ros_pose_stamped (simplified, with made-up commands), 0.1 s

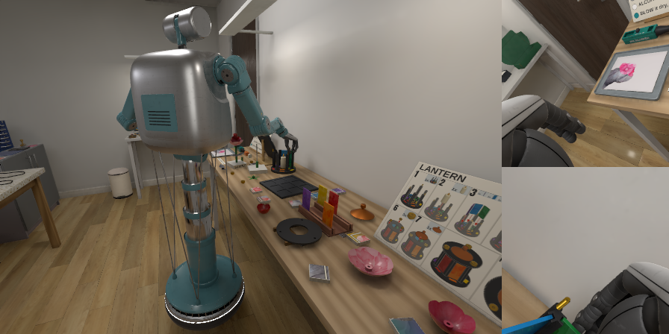R 558 -363 124, 6 -6 -100, 68 -73 8, 0, tips 14 37 124, 20 51 125, 4 51 125. L 396 391 243, 0 0 -100, -96 -27 0, 96, tips 15 12 123, 21 -106 124, 4 -106 125. Base. Camera -880 -738 499, 86 40 -31, 42 -91 -3
right_pose: {position: {x: 0.5575, y: -0.3635, z: 0.1242}, orientation: {x: 0.929, y: 0.367, z: 0.016, w: 0.036}}
right_gripper: {position: 0.0000}
right_thumb: {thumb_x: 0.0144, thumb_y: 0.0373, thumb_z: 0.1239}
right_index: {index_x: 0.0204, index_y: 0.0514, index_z: 0.1252}
right_middle: {middle_x: 0.0039, middle_y: 0.0506, middle_z: 0.1252}
left_pose: {position: {x: 0.3959, y: 0.3909, z: 0.2431}, orientation: {x: 0.796, y: -0.606, z: -0.001, w: 0.001}}
left_gripper: {position: 0.0960}
left_thumb: {thumb_x: 0.0152, thumb_y: 0.0120, thumb_z: 0.1231}
left_index: {index_x: 0.0212, index_y: -0.1057, index_z: 0.1242}
left_middle: {middle_x: 0.0041, middle_y: -0.1062, middle_z: 0.1253}
base: {forward: 0.0000, left: 0.0000, turn_left: 0.000}

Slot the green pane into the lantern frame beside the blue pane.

right_pose: {position: {x: 0.5575, y: -0.3634, z: 0.1200}, orientation: {x: 0.929, y: 0.367, z: 0.017, w: 0.037}}
right_thumb: {thumb_x: 0.0137, thumb_y: 0.0515, thumb_z: 0.1189}
right_index: {index_x: 0.0199, index_y: 0.0426, index_z: 0.1217}
right_middle: {middle_x: 0.0045, middle_y: 0.0438, middle_z: 0.1215}
left_pose: {position: {x: 0.3960, y: 0.3910, z: 0.2432}, orientation: {x: 0.796, y: -0.606, z: -0.001, w: 0.001}}
base: {forward: 0.0001, left: -0.0001, turn_left: 0.000}
